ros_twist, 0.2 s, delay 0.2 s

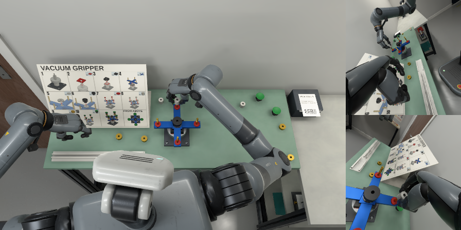R 493 -208 165, 1 0 -100, 58 82 0, 13, tips 17 32 124, 25 64 124, 6 59 125, -14 43 56. L 418 184 207, -1 0 -100, -9 100 0, 13, tips 17 -26 108, 26 -67 109, 6 -44 75, -13 -41 66. Camera -39 -46 1141, 43 -12 -89, -25 -97 0

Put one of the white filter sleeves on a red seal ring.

right_twist: {linear: {x: 0.001, y: 0.000, z: -0.059}, angular: {x: 0.00, y: 0.00, z: 0.00}}
right_gripper: {position: 0.000}
right_thumb: {thumb_x: 0.000, thumb_y: 0.000, thumb_z: 0.000}
right_index: {index_x: 0.000, index_y: 0.000, index_z: 0.000}
right_middle: {middle_x: 0.000, middle_y: 0.000, middle_z: 0.000}
right_ring: {ring_x: 0.000, ring_y: 0.000, ring_z: 0.000}
left_twist: {linear: {x: 0.000, y: 0.000, z: 0.000}, angular: {x: 0.00, y: 0.00, z: 0.00}}
left_gripper: {position: 0.013}
left_thumb: {thumb_x: 0.000, thumb_y: 0.000, thumb_z: 0.000}
left_index: {index_x: 0.000, index_y: 0.000, index_z: 0.000}
left_middle: {middle_x: 0.000, middle_y: 0.000, middle_z: 0.000}
left_ring: {ring_x: 0.000, ring_y: 0.000, ring_z: 0.000}
